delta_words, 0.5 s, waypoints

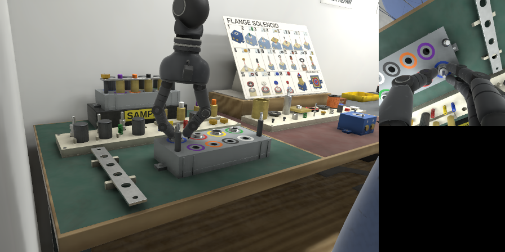R -16 189 615, -6 100 2, -100 -6 -3, 17, tips 0 -20 176, 15 18 178, -15 20 178. Base. Camera 268, 1 28 96, 100 -4 0

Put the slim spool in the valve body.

R left 5 up 26 away 3 open 1t500500500i500502501m500500500
